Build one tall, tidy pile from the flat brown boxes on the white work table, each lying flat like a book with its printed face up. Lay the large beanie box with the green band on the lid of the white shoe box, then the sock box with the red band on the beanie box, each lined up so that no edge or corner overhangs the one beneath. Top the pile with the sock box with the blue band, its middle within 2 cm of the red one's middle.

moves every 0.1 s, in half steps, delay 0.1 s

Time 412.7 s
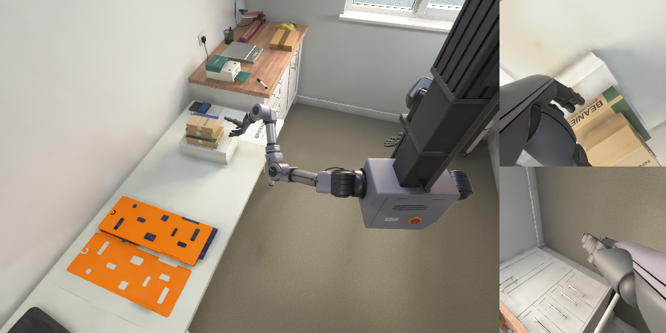C550 R687770543438486577515594529030t555604574i530643597m505653602r480645598l456622585e689813447 L463755539405514529486401504096t515512623i526394624m505394625r484394621l460398603e528772472

L562500542500508500500 B500513520
L558500540500506500500 B501513519
L550500536500506500500 B501511516
L542500530500506500500 B501509513
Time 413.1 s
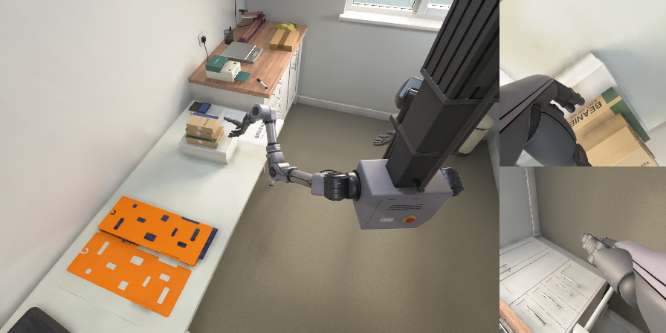C550 R673770546433486573513594530030t555604574i530643597m505653602r480645598l456622585e680813451 L462755538405514529486401504096t515512623i526394624m505394625r484394621l460398603e529775475

L535502523 B500508511
L523502515500502500500 B500505508
L512500508 B500503504
L505500503
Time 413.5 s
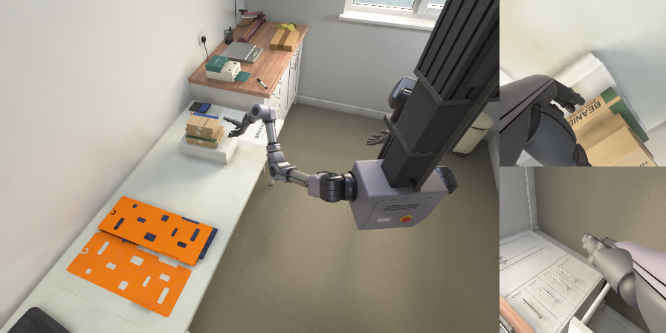C550 R664770548431486571512594531030t555604574i530643597m505653602r480645598l456622585e675813452 L462755538405514529486401504096t515512623i526394624m505394625r484394621l460398603e530776476

hold
hold
hold
Lt500502500i500497499m500494499r499494498l499497498
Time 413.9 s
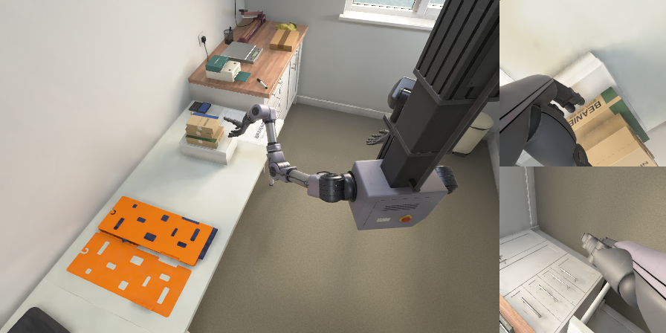C550 R664770548430486570512594531030t555604574i530643597m505653602r480645598l456622585e675813452 L462755538405514529486401504096t515512623i526394624m505394625r484394621l460398603e530776476

L500500500t501508497m500493498l500498499
Lm500493498r499493498
Li500497499m500494498r499494497l500498499
Lt500502499r499494497
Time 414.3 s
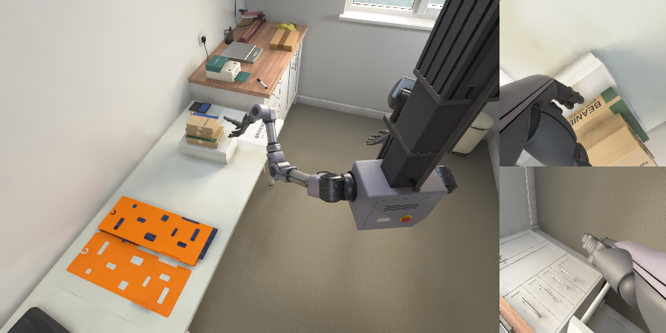C550 R664770548430486570512594531030t555604574i530643597m505653602r480645598l456622585e675813452 L462755538405514529486401504096t516519621i526391623m505386624r483386619l460396602e530776476

Li500497499m500497500r499494497l500498499
Li500497499m500498500r499494497l500498499
Lt500498501i500497499m500498500r499494497
Li500497499m500497500l500498499
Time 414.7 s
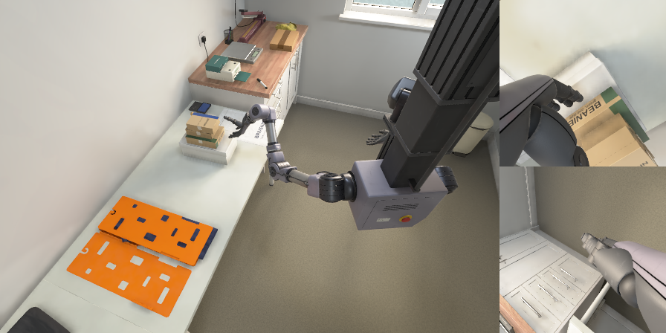C550 R664770548430486570512594531030t555604574i530643597m505653602r480645598l456622585e675813452 L462755538405514529486401504096t516520620i527388622m505382623r482378615l459394601e530776476

Lt500499501r500497498l500498499
Lt500501500i500497499m500498500r500497499
Lr500498499l500498499
Ll500498499
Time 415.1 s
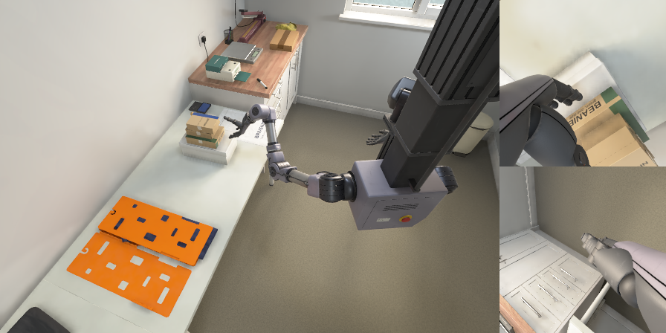C550 R664770548430486570512594531030t555604574i530643597m505653602r480645598l456622585e675813452 L462755538405514529486401504096t516519621i527385620m505379623r482373613l459392599e530776476

L500500500503500500500i500497498l500498499
L500500500509498498500
L500500500520496493500i500498499l500498499
L500502500531496490500i500501501
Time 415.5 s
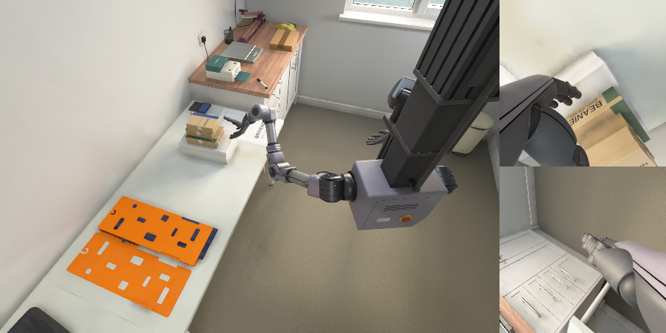C550 R664770548430486570512594531030t555604574i530643597m505653602r480645598l456622585e675813452 L462755538405514528485401499096t516519620i527382619m505379623r482373613l459391598e529776475

L499504498542494488500
L499508498548494485500i500499500l500498498
L497512500549494484500l499498498
L494516502551494485500
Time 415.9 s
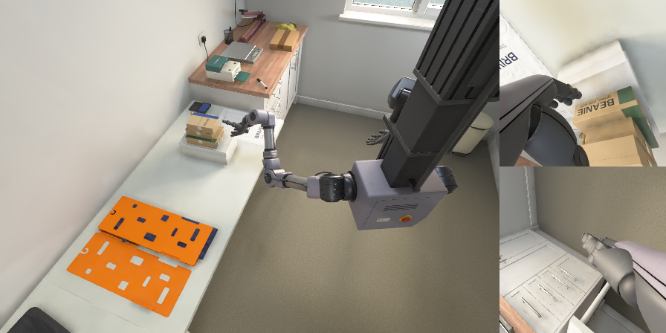C550 R664770548430486570512594531030t555604574i530643597m505653602r480645598l456622585e675813452 L462757538405514528476409467096t516519620i527383619m505379623r482373613l458389596e523779467

L491520505551494485500i500498499
L487522506551494483500
L482522507549494484500
L479522510551494485500
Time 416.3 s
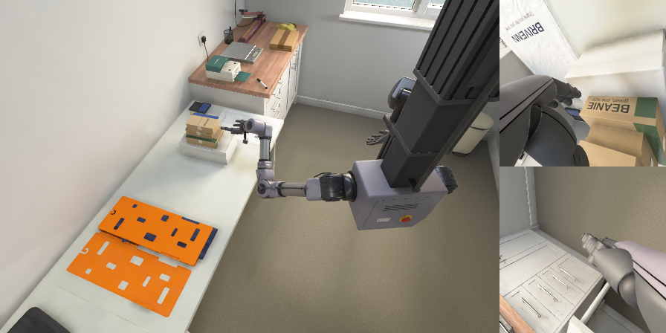C550 R664770548430486570512594531030t555604574i530643597m505653602r480645598l456622585e675813452 L460761539405514528470431434096t516519620i527381618m505379623r482373613l458387595e514782452

L478522511551494485500
L475520511551494485500
L477514510551494485500
L479510510551494485500
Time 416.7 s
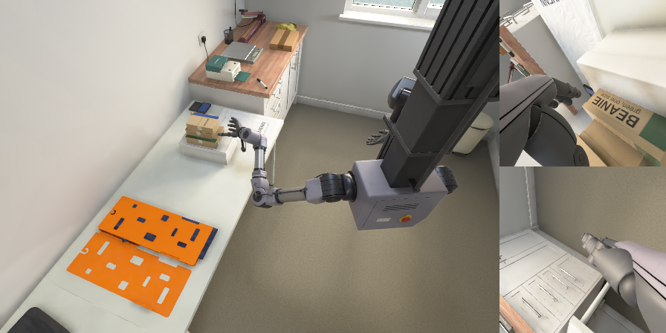C550 R664770548430486570512594531030t555604574i530643597m505653602r480645598l456622585e675813452 L455765542405514528469465412096t516519620i527381618m505379623r482373613l458387595e507781438

L485506507544496486500
L488506505538496489500
L494502502523496493500
L498500501513498497500
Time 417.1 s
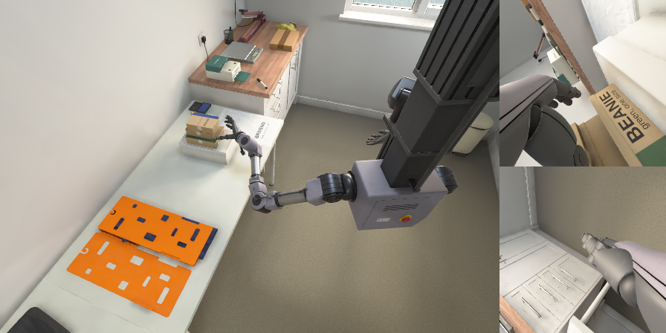C550 R664770548430486570512594531030t555604574i530643597m505653602r480645598l456622585e675813452 L452766543405514529470496405096t516519620i527381618m505379623r482373613l458387595e506782432

L498500501
hold
hold
hold
L494500500
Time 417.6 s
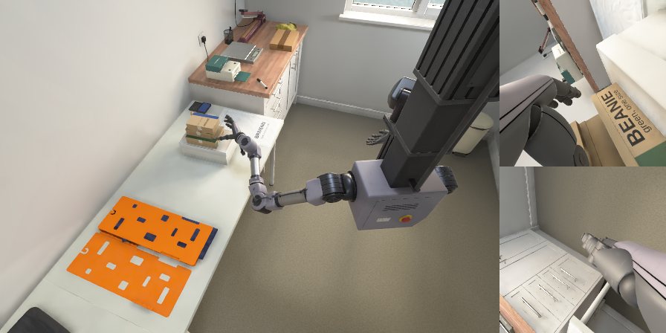C550 R664770548430486570512594531030t555604574i530643597m505653602r480645598l456622585e675813452 L451766543405514529471500404096t516519620i527381618m505379623r482373613l458387595e507782432

L489502499
L476502502
L464502507
L459500511
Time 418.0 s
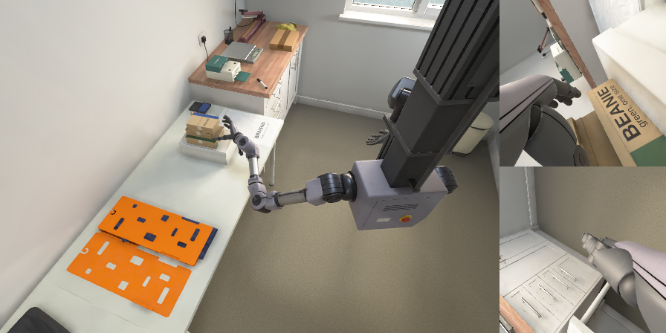C550 R664770548430486570512594531030t555604574i530643597m505653602r480645598l456622585e675813452 L448767543405514529471500404096t516519620i527381618m505379623r482373613l458387595e506782432

L462500511
L474500509
L485500505
L494500502
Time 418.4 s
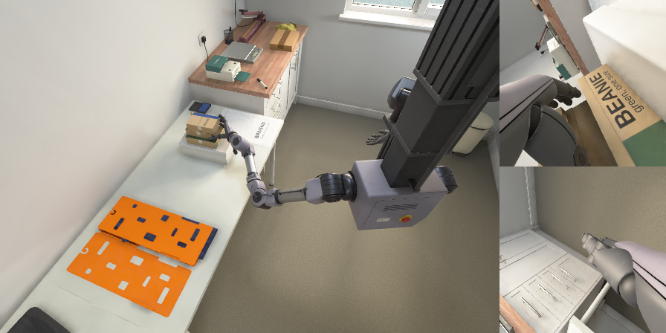C550 R664770548430486570512594531030t555604574i530643597m505653602r480645598l456622585e675813452 L441767546405514529471500404096t516519620i527381618m505379623r482373613l458387595e507781437

hold
hold
hold
Lt499491503i499506503m500507502
Lt498493502
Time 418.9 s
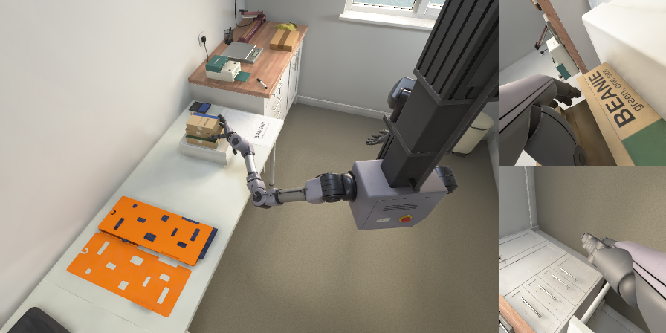C550 R664770548430486570512594531030t555604574i530643597m505653602r480645598l456622585e675813452 L440767546405514529471500404096t516519620i527381618m505379623r482373613l458387595e507781438

Li499506503m500507502
Lt498502499i499506503m500507502
Lt497504499i499506503m500507502
Li500503501m500507501
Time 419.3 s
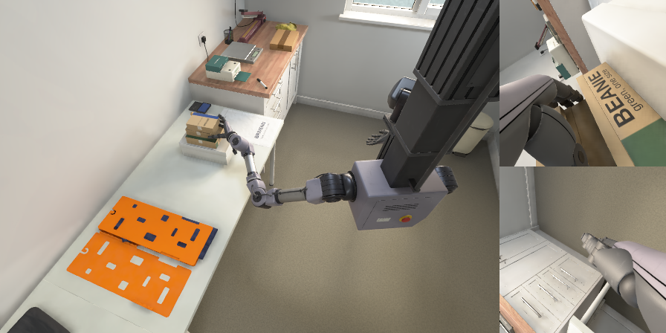C550 R664770548430486570512594531030t555604574i530643597m505653602r480645598l456622585e675813452 L440767546405514529471500404096t513515622i526390623m505389626r482373613l458387595e507781438

Lt500502499m500506501
Li500501500m500505500
Li500504501m500504500
Li500505501m500504500
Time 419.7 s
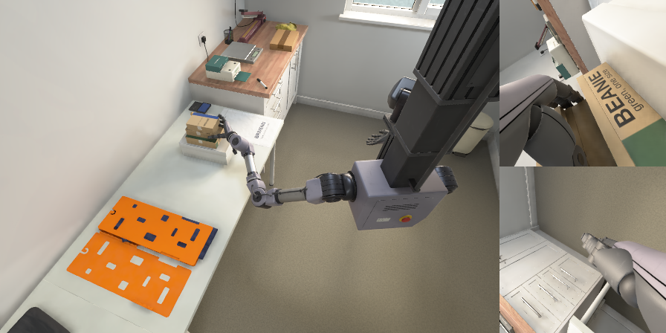C550 R664770548430486570512594531030t555604574i530643597m505653602r480645598l456622585e675813452 L440767546405514529471500404096t513517621i526393624m505396627r482373613l458387595e507781438

Li500505501m500506500
L499500498i499507502m500507501
Li499507502m500507501
Li499507501m500506500
Li500504501m500504500
